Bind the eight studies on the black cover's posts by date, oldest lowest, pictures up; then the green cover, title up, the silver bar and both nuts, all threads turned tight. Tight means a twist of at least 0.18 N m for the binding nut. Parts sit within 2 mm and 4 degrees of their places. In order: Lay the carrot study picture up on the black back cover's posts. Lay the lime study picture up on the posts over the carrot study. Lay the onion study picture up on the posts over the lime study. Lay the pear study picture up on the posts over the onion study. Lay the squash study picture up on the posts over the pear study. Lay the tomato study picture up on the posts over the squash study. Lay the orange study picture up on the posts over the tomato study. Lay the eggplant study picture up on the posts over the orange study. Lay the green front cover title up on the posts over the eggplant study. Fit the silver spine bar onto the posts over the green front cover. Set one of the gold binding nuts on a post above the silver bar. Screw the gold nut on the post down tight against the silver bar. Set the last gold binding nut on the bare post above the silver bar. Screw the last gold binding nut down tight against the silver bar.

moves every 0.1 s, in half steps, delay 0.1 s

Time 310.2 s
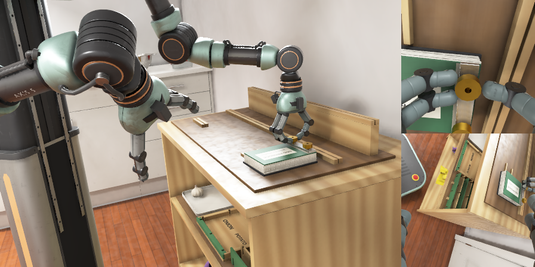C516 R481546402515570570558436551126t500425646i512574647m488574647e396514386 L558586500500600500580500560025t500523629i512481630m488482630e483511520

L498498499500388500500
L498498499500388500500i500499501m500498501
L500498500500386500500
L500498500500386500500
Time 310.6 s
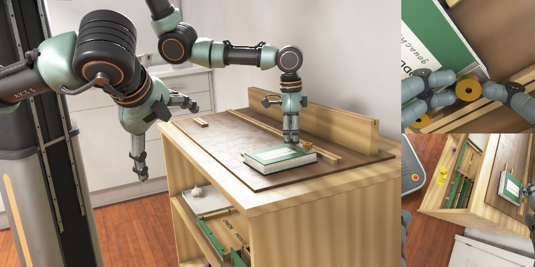C516 R481546402515570570558436551126t500425646i512574647m488574647e396514386 L558586500500600500511500599025t500522629i512480631m488480631e483511520

L500498500500384500500
L498498499500386500500
L498498499500386500500
L497498501500388500500
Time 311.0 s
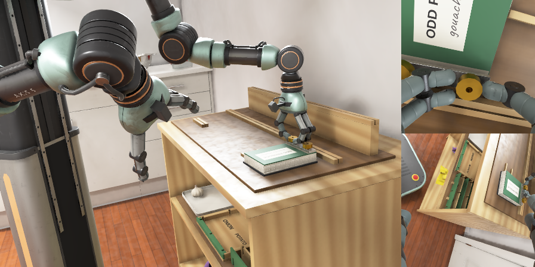C516 R481546402515570570558436551126t500425646i512574647m488574647e396514386 L559586500500600500426500567025t500522629i512479631m488480631e483511520

L497498501500386500500
L499498502500386500500
L499498502500386500500t500499500
L499498502500384500500
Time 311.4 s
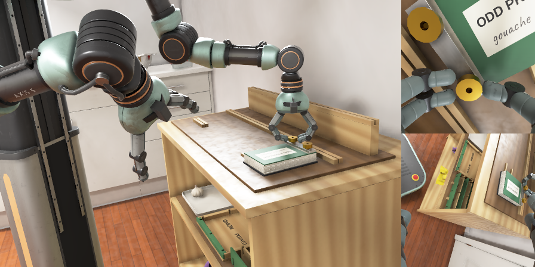C516 R481546402515570570558436551126t500425646i512574647m488574647e396514386 L559586500500600500400500491025t500522629i512479631m488480631e484511520

L497498501500386500500
L498498499500386500500
L498498499501388498500
L497498501500386500500
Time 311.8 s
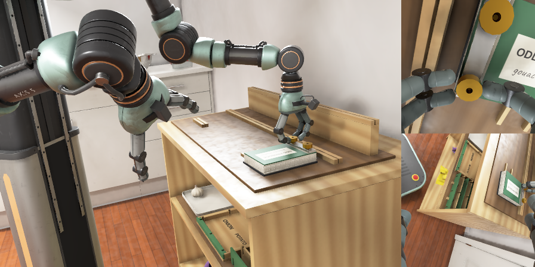C516 R481546402515570570558436551126t500425646i512574647m488574647e396514386 L559586500500600500432500427025t500522630i512480631m488480631e483511520

L497498501500386500500
L499498502500386500500
L497498501500384500500
L497498501500386500500
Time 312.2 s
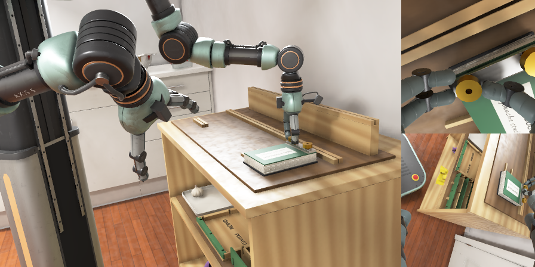C516 R481546402515570570558436551126t500425646i512574647m488574647e396514386 L558586500500600500518500402025t500522630i512480631m488480631e483511520

L497498501500386500500
L498498499500390500500i500504500m500504500
L498498499500410500500i500505500m500505500
L498498499500434500500i500505500m500505500
